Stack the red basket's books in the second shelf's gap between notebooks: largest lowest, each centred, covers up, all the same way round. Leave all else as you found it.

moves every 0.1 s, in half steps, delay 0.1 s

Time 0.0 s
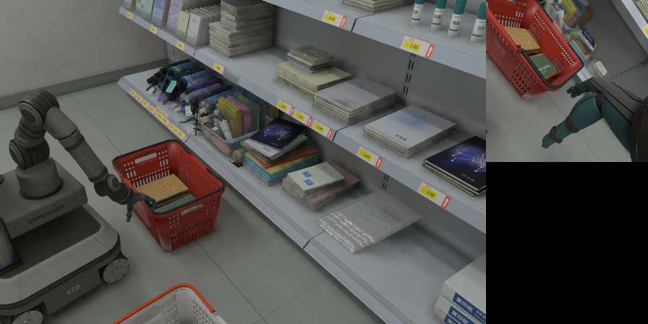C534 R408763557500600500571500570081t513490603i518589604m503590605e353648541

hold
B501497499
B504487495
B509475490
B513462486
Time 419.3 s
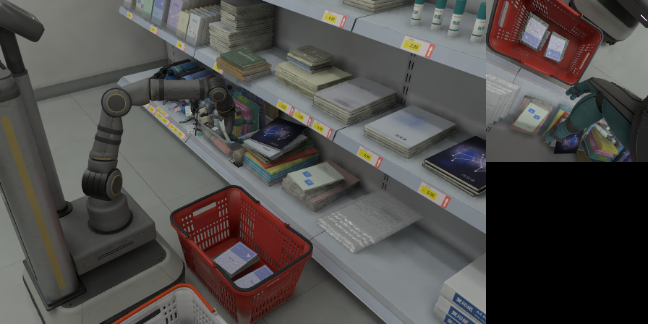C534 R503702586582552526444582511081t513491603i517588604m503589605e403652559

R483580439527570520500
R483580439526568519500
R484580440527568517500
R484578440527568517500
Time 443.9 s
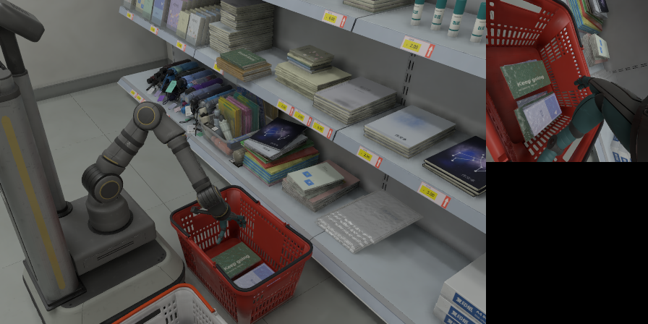C534 R490768533508595471556520581081t513469589i518610590m504611591e429665559

R517570525508512495500
R523588531510514492500
R525604538513518492500
R528614542513520492500e553584518
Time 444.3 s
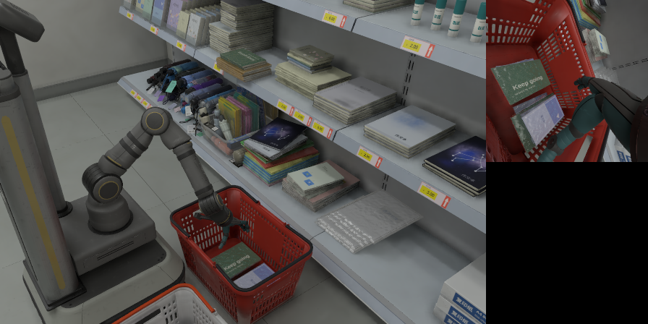C534 R494781538509596475562514577081t513469589i518610590m504611591e435673560

R529620543514520490500e551594521
R529620543512520489500e545602522
R528616542512520489500e540600516
R526610541511520490500e531598515
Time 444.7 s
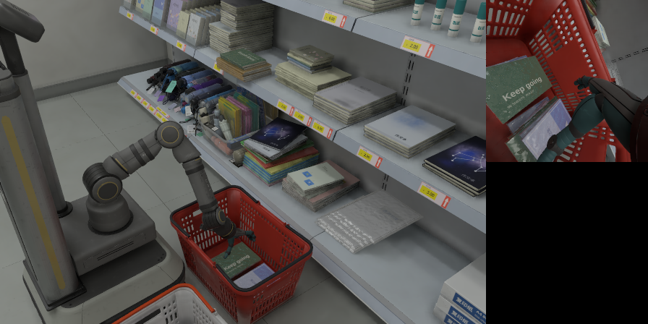C534 R499802545512597481572505570081t513469589i518610590m504611591e443688563

R522596536510518492500e523588512
R519580529509514494500e516574508
R511552519e509550504
R506528509505504496500e504532505
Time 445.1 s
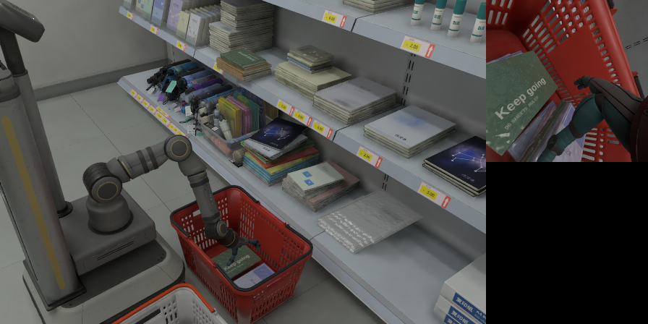C534 R502813550513598484576500564081t513469589i518610590m504611591e446700565

R502510504e501512503
hold
hold
hold
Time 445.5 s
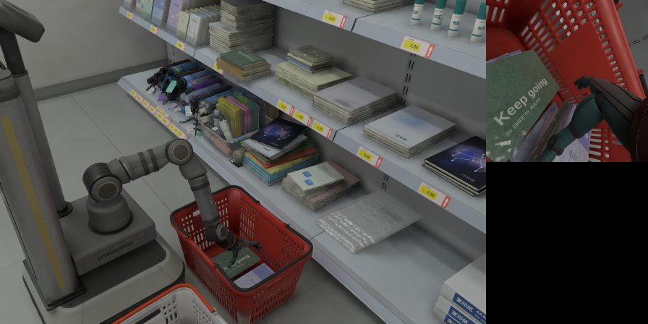C534 R502814550514598485577499564081t513469589i518610590m504611591e446702565

Ri499499501m500499500
Rt500504504i498494505m499482506
Rt502511509i496487510m500452502
Rt501516512i496482512m501434481
Rt500515510i497484509m502448467
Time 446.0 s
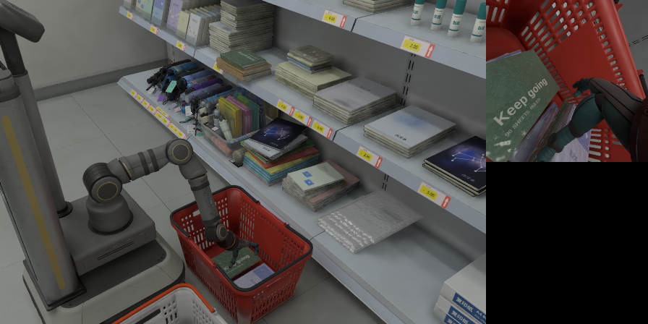C534 R502814550514598485577499564081t514478598i514599599m504563592e446702565

Rt499511506m501475472
Rm501493487
Rm500498495
hold
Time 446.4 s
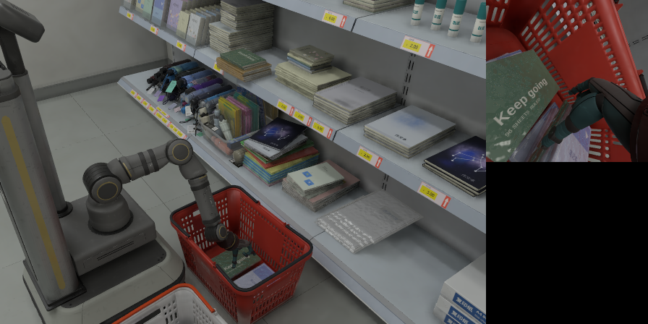C534 R502814550514598485577499564062t513489603i513589604m505537565e446702565

R501510498m500499498
R502530497
R506548494499502502500
R506562494
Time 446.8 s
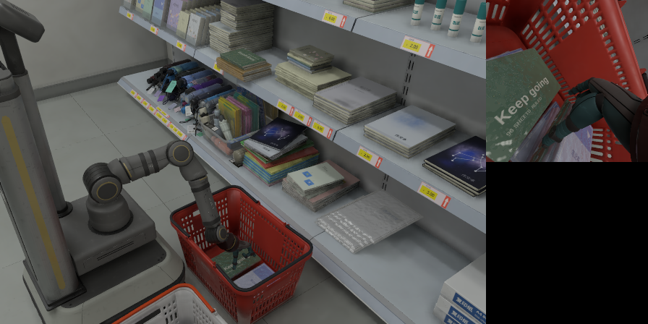C534 R503819550514598485577499564060t513490603i513589604m505536563e447705564

R506562494
R503556495
R498540503
R490524512
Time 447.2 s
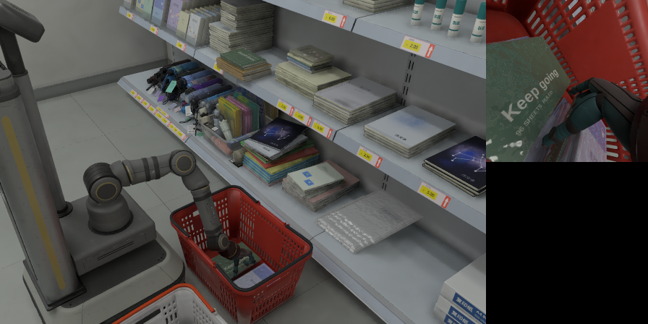C534 R503827549513598485577500563060t513490603i513589604m505536563e448713562

R484510521
R479502525
R477500528
R477500528
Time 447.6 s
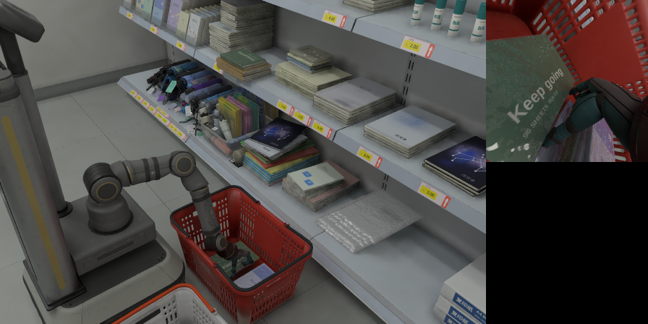C534 R500828553513598485577499563061t513489603i513589604m505536563e447713565

R477500528
R480500527
R483492522
R491478513
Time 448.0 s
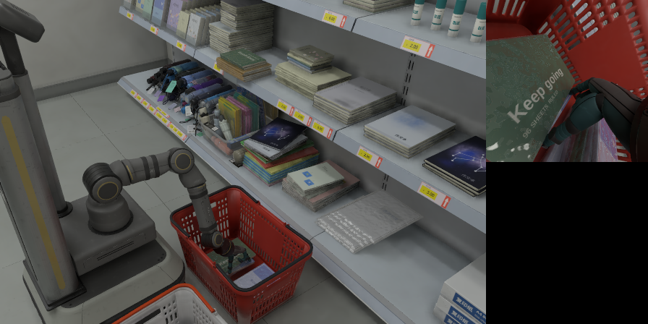C534 R497828557513598485577499563060t513489603i513589604m505536563e445712568

R497464505
R500456500e493462507
R501460498e492466509
Re494478506
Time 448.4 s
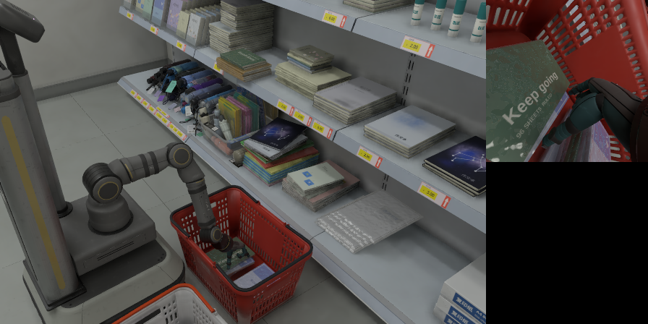C534 R496822557513598485577499563060t513489603i513589604m505536563e444707569

hold
hold
hold
hold
hold
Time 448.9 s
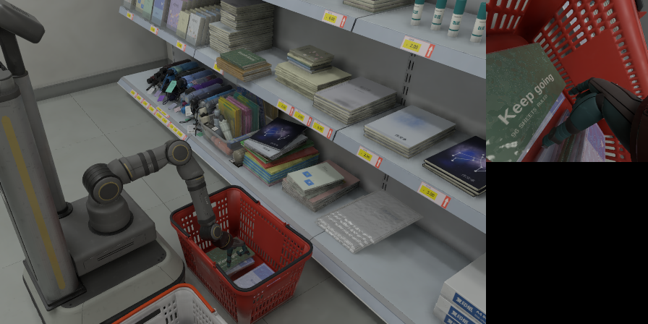C534 R497821557513598485577499563060t513489603i513589604m505536563e444705570

hold
Ri501500500m500500505
Ri503500500m499506522
Ri504501500m498528538
Ri504501500m498547535
Rm499543519
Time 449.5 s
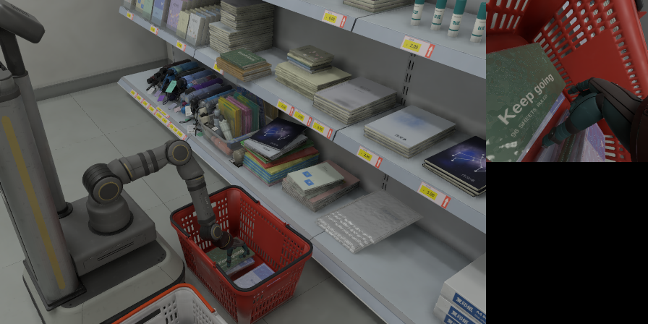C534 R497821557513598485577499563078t513490603i517590604m503570605e444706570

Rm501528504
Rm501513499
hold
hold
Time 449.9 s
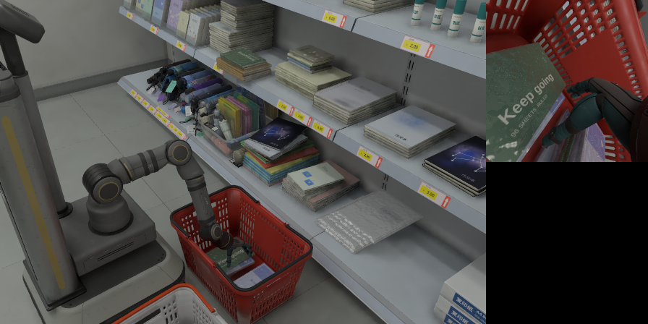C534 R497821557513598485577499563081t513490603i518590604m504589605e444706570

R490496512495476504500t500504501i500496501m500498500
R481492526490454508500t500511501i500489501m500492500
R472488536486434510500t500516501i500485501m500487500
R468486541484426514500t500513500i500487500m500487500
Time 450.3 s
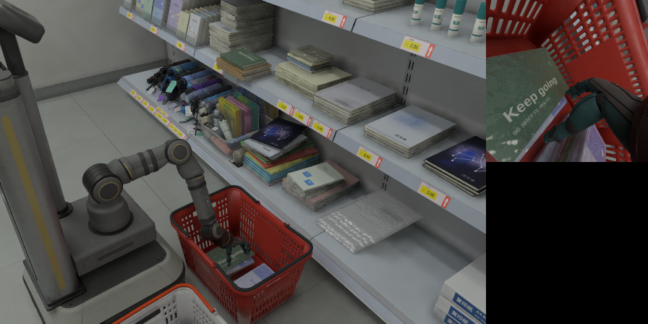C534 R494820561514598483560506580063t513502605i518576605m504579605e444704570

R466486542484422514500t500510500i500494500m500487500e491490513
R466486542483420515500i500495500m500495500
R466488542481420514500i500496500m500495500
R466488542483422515500t500507500i500495500m500499500
